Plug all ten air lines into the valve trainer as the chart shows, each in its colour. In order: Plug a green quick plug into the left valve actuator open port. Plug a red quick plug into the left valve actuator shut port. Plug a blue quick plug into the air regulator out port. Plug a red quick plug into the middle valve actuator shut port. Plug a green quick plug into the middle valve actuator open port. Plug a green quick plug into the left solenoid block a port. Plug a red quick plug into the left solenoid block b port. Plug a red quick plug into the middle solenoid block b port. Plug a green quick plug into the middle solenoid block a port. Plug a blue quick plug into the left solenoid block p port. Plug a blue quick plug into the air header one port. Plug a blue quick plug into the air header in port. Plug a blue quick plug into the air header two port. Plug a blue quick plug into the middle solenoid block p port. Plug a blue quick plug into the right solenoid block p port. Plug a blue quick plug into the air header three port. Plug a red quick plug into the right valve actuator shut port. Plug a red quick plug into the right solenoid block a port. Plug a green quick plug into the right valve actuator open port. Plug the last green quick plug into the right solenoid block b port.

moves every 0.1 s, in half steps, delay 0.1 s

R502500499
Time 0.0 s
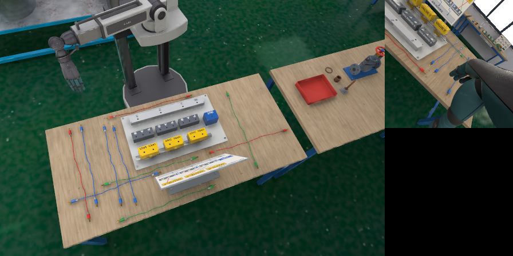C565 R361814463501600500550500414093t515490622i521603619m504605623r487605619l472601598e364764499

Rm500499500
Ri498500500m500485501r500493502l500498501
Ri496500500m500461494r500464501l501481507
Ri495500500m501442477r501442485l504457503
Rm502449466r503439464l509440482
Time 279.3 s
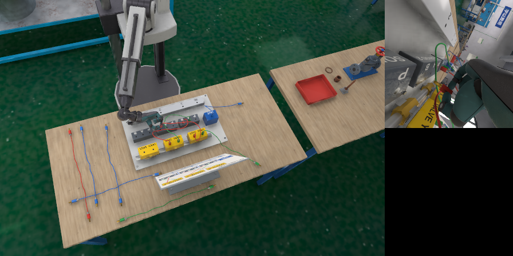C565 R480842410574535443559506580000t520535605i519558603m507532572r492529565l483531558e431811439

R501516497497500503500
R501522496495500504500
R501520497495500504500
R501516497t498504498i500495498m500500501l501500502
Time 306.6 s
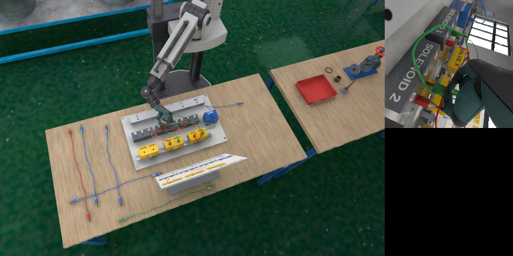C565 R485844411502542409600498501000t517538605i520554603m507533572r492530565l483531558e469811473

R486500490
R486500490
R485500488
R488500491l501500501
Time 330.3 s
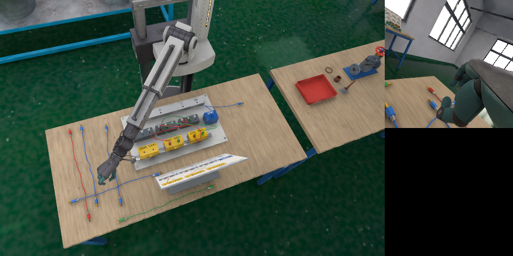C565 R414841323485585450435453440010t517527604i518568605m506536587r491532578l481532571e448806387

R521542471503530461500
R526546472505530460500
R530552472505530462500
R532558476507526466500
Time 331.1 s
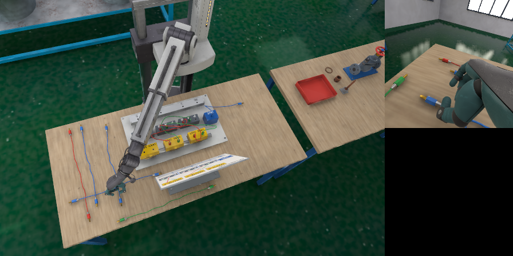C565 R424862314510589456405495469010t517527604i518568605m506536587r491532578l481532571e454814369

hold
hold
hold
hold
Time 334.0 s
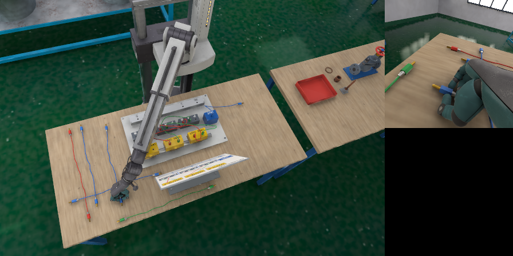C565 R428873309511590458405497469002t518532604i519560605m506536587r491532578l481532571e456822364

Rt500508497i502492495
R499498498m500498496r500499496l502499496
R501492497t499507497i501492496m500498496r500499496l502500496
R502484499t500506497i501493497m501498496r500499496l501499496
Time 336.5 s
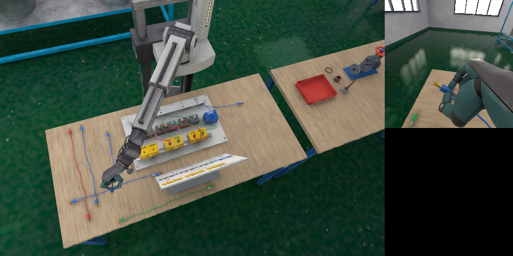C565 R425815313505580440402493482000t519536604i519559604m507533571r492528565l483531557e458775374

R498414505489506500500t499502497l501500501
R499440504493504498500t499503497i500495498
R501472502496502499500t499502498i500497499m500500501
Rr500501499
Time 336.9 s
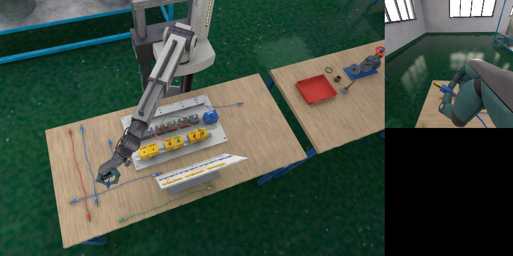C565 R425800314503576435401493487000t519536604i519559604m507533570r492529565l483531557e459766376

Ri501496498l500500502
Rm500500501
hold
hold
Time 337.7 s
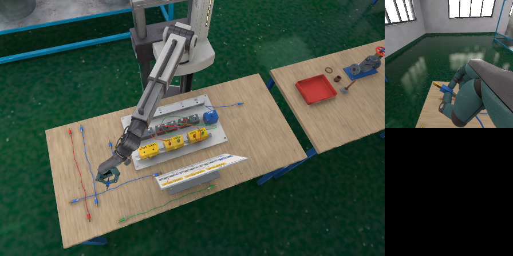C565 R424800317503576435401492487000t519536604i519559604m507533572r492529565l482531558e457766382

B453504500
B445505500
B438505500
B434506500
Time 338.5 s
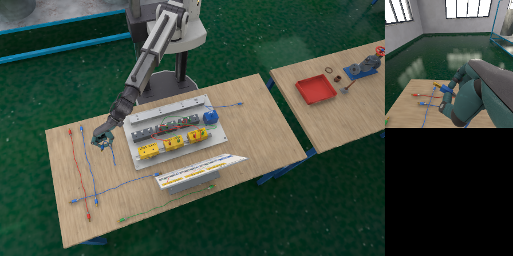C565 R410799365503575434401492487000t519536604i519559604m507533572r492529565l482531558e444766431

B442505500
B449505500
B458504500
B469503500
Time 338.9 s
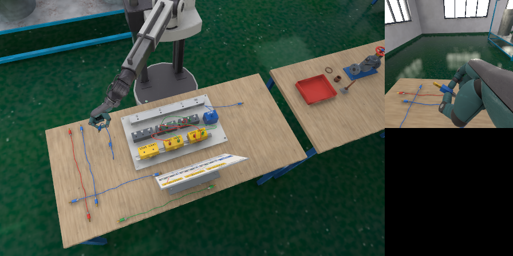C565 R404799388503575434401492487000t519536604i519559604m507533572r492529565l482531558e438766452

B480501500
hold
hold
hold
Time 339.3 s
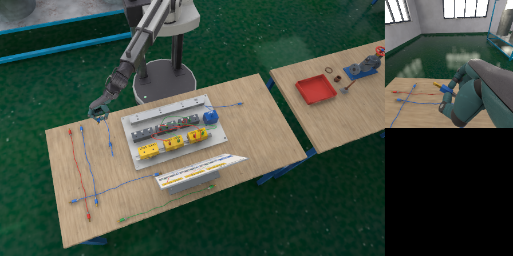C565 R402799394503575434401492487000t519536604i519559604m507533572r492529565l482531558e436766456

hold
hold
R502500499
hold
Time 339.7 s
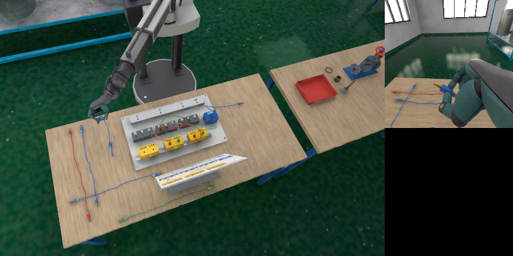C565 R402799394503576435401492487000t519536604i519559604m507533572r492529565l482531558e436766457

hold
R499470503496502499500
R498438505491504499500
R496416508489506500500
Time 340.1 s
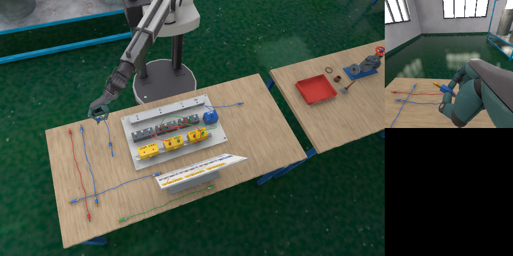C565 R402795394502574433401492488000t519536604i519559604m507533572r492529565l482531558e437762458

R496410508489508500500
R496406508489508498500
R496406508487506498500
R497406510487506498500t500502498
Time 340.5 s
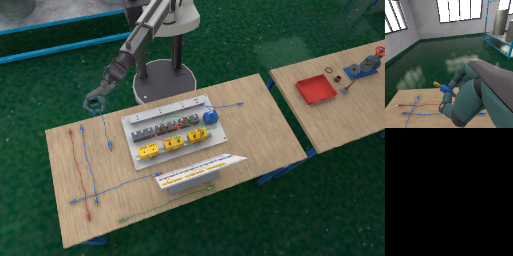C565 R401776396500568427401492494000t519536604i519559604m507533572r492529565l482531558e437748460

R497406510487506498500
R496406508487508498500
R495408508487508498500
R497408510487506498500
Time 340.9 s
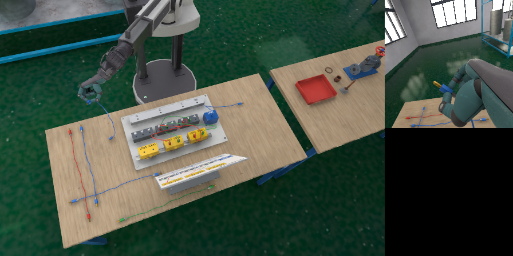C565 R400756398496561421400493499000t519536604i519559604m507533572r492529565l482531558e438734463

R495406510487506498500
R495406510487506498500
R495406510487506498500
R496408512486506497500
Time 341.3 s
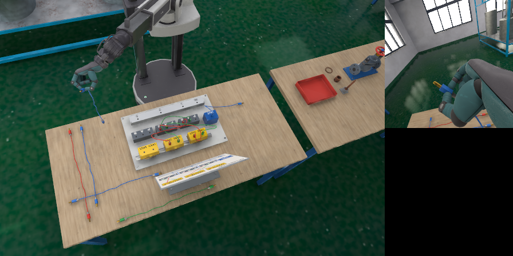C565 R398736400494554416400495504000t519536604i519559604m507533572r492529565l482531558e438719465

R495412515489506498500
R495424515489506500500t500503497
R495440515491504499500t499502497m500500499l501500500
R498466507l501500501
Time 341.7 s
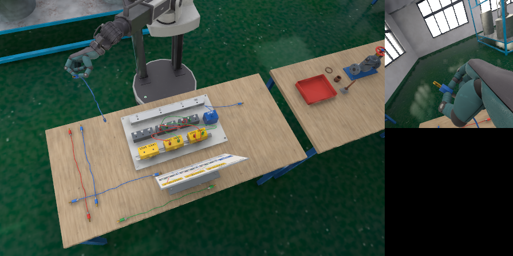C565 R397719403491547412400497509000t519536604i519559604m507533572r492529565l482531558e438708468

R501488502498502501500m500500501
Rt500502498
R501502497498500501500
R501500497
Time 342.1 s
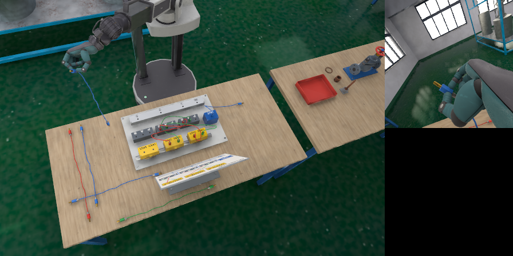C565 R397716404490546412401497510000t519536604i519559604m507533572r492529565l483530558e438707469

hold
hold
hold
hold
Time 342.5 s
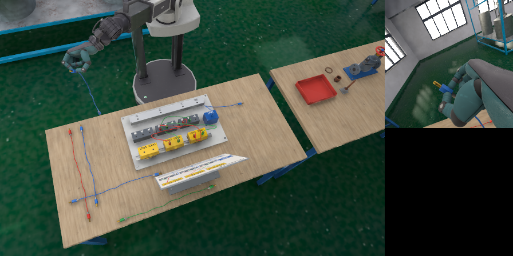C565 R396716404490545411400497510000t519536604i519559604m507533573r492529565l483530558e438707469

R504500499
hold
hold
hold
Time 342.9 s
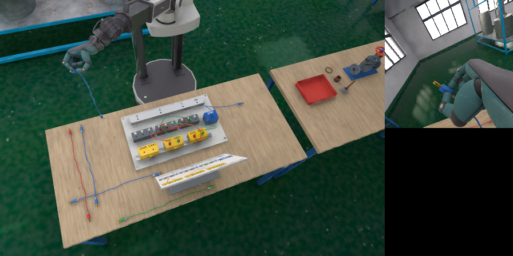C565 R397716404490545411400497510000t519536604i519559604m507533573r492529565l483530558e438707469

hold
hold
hold
hold
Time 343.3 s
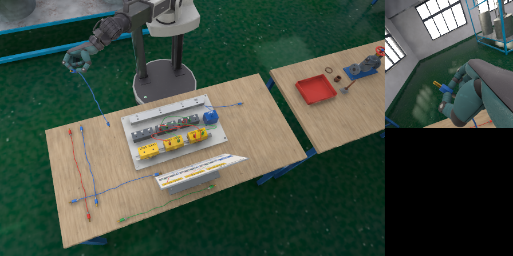C565 R397716404490545411400497510000t519536604i519559604m507533573r492529565l483530558e438707469

hold
hold
hold
hold
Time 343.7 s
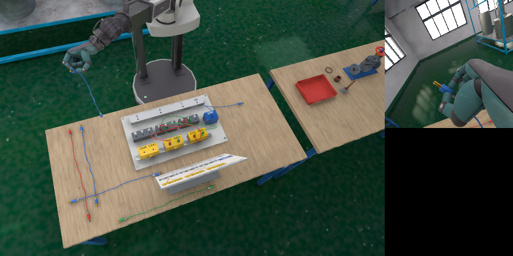C565 R397716404490545411400497510000t519536604i519559604m507533573r492529565l483530558e438707469

hold
hold
hold
hold
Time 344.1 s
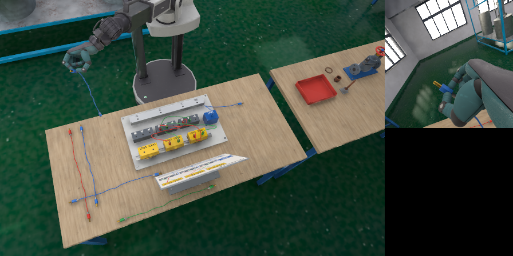C565 R397716404490545411400497510000t519536604i519559604m507533573r492529565l483530558e438707469

hold
hold
hold
hold
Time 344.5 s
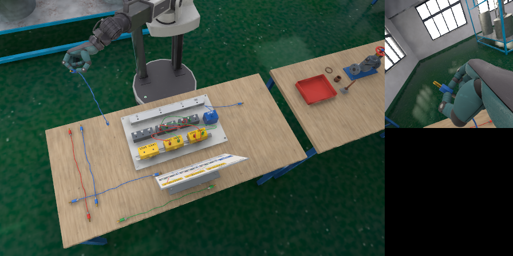C565 R397716404490545411400497510000t519536604i519559604m507533573r492529565l483530558e438707469

hold
hold
hold
hold
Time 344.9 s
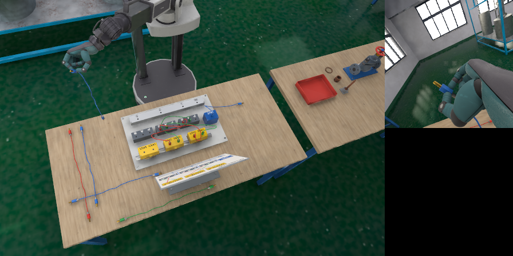C565 R397716404490545411400497510000t519536604i519559604m507533573r492529565l483530558e438707469

hold
hold
hold
hold
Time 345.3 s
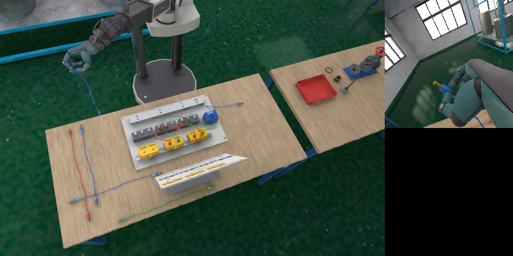C565 R397716404490545411400497510000t519536604i519559604m507533573r492529565l483530558e438707469

hold
hold
hold
hold
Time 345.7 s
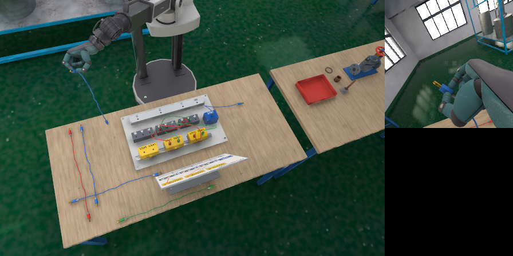C565 R397716404490545411400497510000t519536604i519559604m507533573r492529565l483530558e438707469

hold
hold
hold
hold
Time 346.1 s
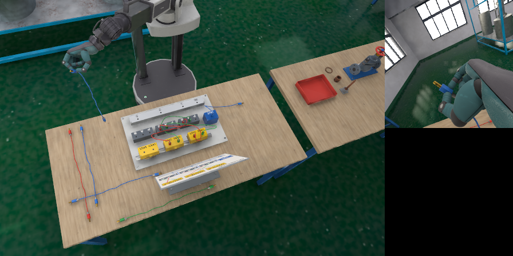C565 R397716404490545411400497510000t519536604i519559604m507533573r492529565l483530558e438707469

hold
hold
hold
hold
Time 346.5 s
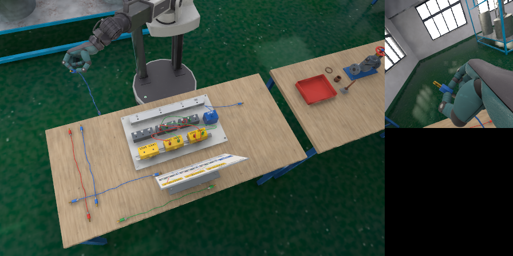C565 R397716404490545411400497510000t519536604i519559604m507533573r492529565l483530558e438707469

hold
hold
hold
hold
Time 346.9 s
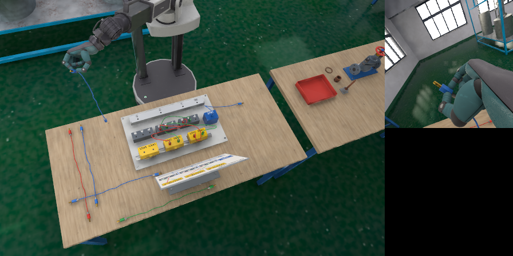C565 R397716404490545411400497510000t519536604i519559604m507533573r492529565l483530558e438707469

hold
hold
hold
hold
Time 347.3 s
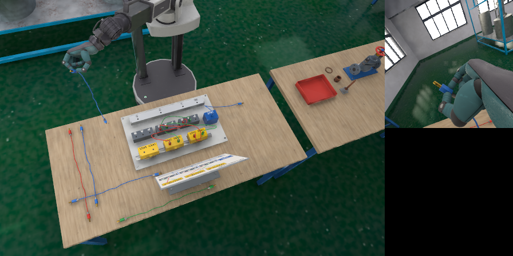C565 R397716404490545411400497510000t519536604i519559604m507533573r492529565l483530558e438707469

hold
hold
hold
hold
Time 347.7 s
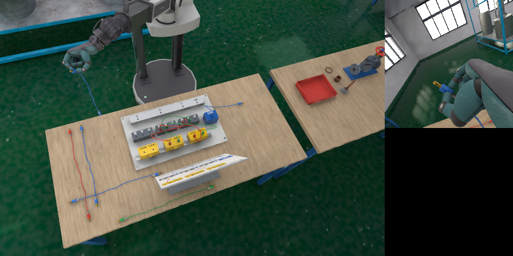C565 R397716404490545411400497510000t519536604i519559604m507533573r492529565l483530558e438707469

hold
hold
hold
hold
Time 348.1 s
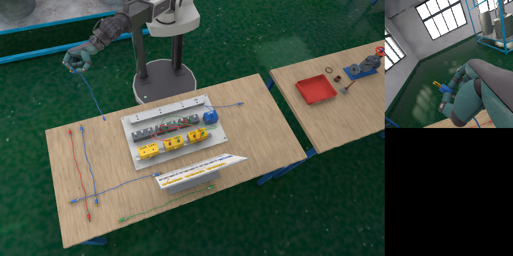C565 R397716404490545411400497510000t519536604i519559604m507533573r492529565l483530558e438707469

hold
hold
hold
hold
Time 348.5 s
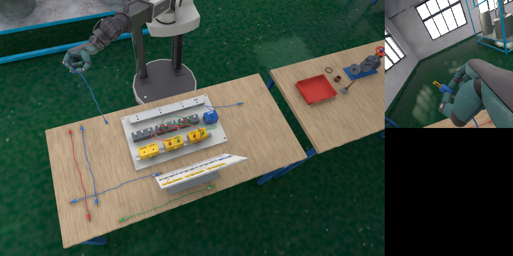C565 R397716404490545411400497510000t519536604i519559604m507533573r492529565l483530558e438707469

hold
hold
hold
hold
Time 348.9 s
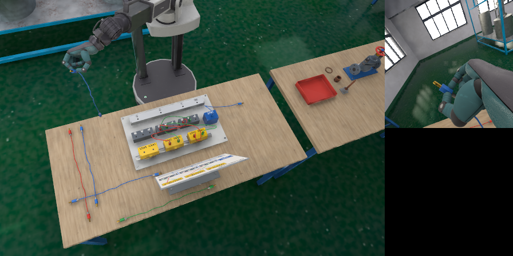C565 R397716404490545411400497510000t519536604i519559604m507533573r492529565l483530558e438707469

hold
hold
hold
hold
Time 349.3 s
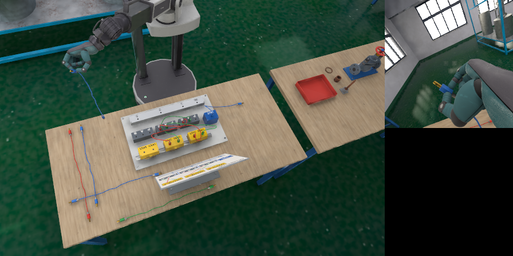C565 R397716404490545411400497510000t519536604i519559604m507533573r492529565l483530558e438707469

hold
hold
hold
hold
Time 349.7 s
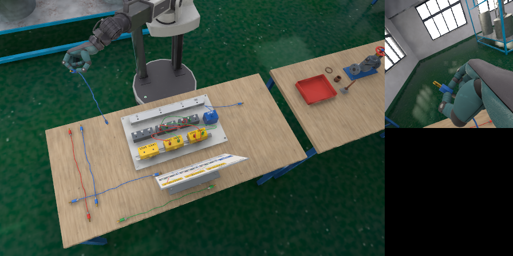C565 R397716404490545411400497510000t519536604i519559604m507533573r492529565l483530558e438707469

hold
hold
hold
hold
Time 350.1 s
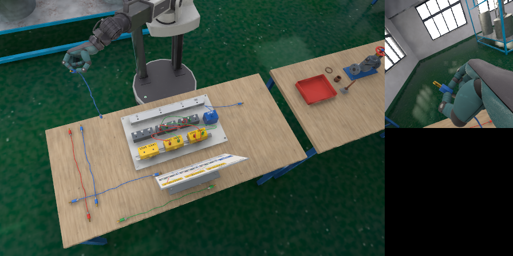C565 R397716404490545411400497510000t519536604i519559604m507533573r492529565l483530558e438707469

hold
hold
hold
hold
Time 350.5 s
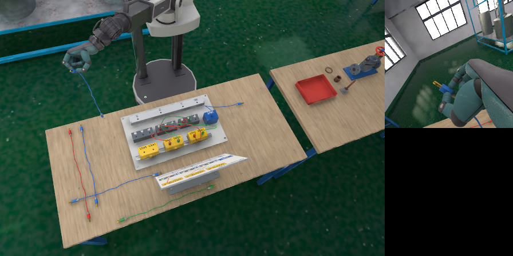C565 R397716404490545411400497510000t519536604i519559604m507533573r492529565l483530558e438707469

hold
hold
hold
hold
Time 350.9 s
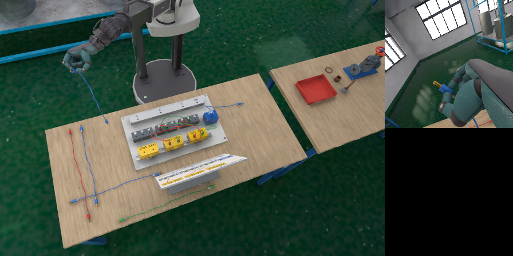C565 R397716404490545411400497510000t519536604i519559604m507533573r492529565l483530558e438707469

hold
hold
hold
hold
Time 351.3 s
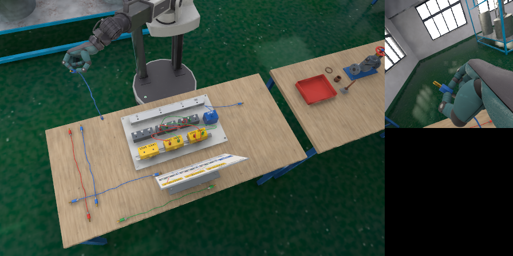C565 R397716404490545411400497510000t519536604i519559604m507533573r492529565l483530558e438707469

hold
hold
hold
hold
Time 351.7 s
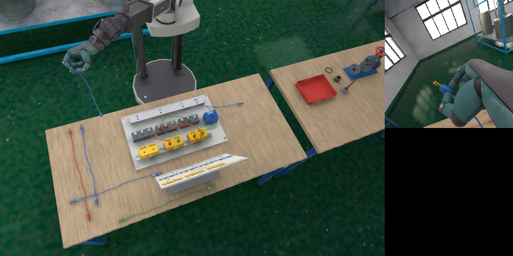C565 R397716404490545411400497510000t519536604i519559604m507533573r492529565l483530558e438707469

hold
hold
hold
hold
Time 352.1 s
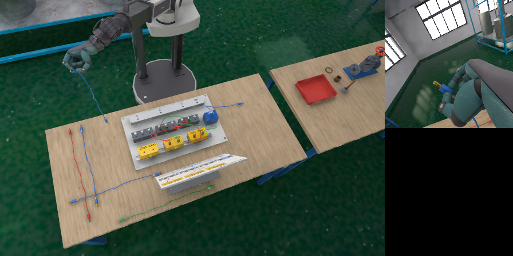C565 R397716404490545411400497510000t519536604i519559604m507533573r492529565l483530558e438707469

hold
hold
hold
hold
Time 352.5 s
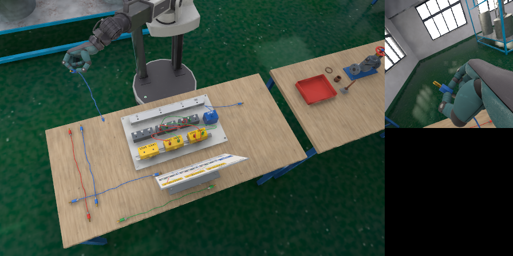C565 R397716404490545411400497510000t519536604i519559604m507533573r492529565l483530558e438707469

hold
hold
hold
hold
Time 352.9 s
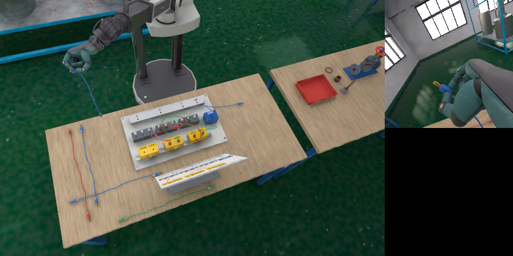C565 R397716404490545411400497510000t519536604i519559604m507533573r492529565l483530558e438707469

hold
hold
hold
hold
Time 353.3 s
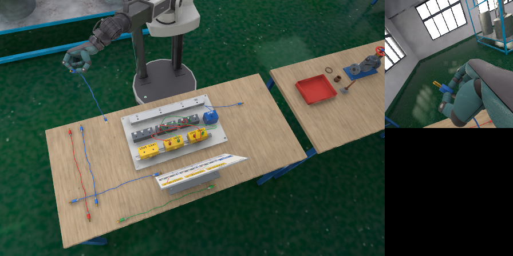C565 R397716404490545411400497510000t519536604i519559604m507533573r492529565l483530558e438707469

hold
hold
hold
hold
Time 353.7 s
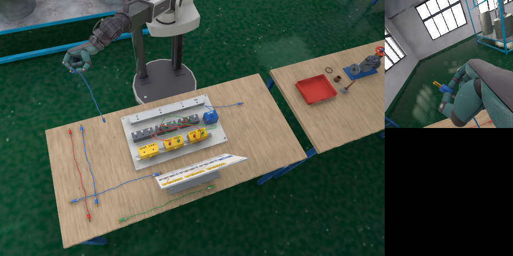C565 R397716404490545411400497510000t519536604i519559604m507533573r492529565l483530558e438707469

hold
hold
hold
hold
